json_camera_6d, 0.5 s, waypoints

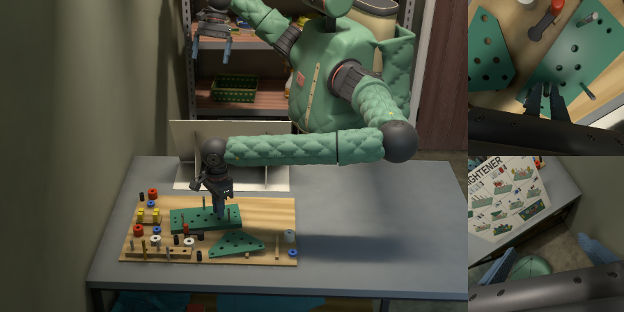R -85 -346 2091, -16 98 15, -91 -20 35, 110. L -46 166 1788, 2 85 53, -49 -45 75, 16. Base. Camera 1140, -2 -85 -53
{"right": {"position": [-0.085, -0.346, 2.091], "rotation": [-0.373, 0.076, -0.925, -0.914, -0.202, 0.352], "gripper": 0.110}, "left": {"position": [-0.046, 0.166, 1.788], "rotation": [-0.870, 0.278, -0.407, -0.492, -0.450, 0.745], "gripper": 0.016}, "base": [0.000, 0.000, 0.000]}

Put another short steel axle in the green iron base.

{"right": {"position": [-0.084, -0.347, 2.092], "rotation": [-0.385, 0.079, -0.919, -0.910, -0.198, 0.364], "gripper": 0.110}, "left": {"position": [-0.079, 0.152, 1.735], "rotation": [-0.912, 0.235, -0.337, -0.410, -0.475, 0.778], "gripper": 0.026}, "base": [0.000, 0.000, 0.000]}
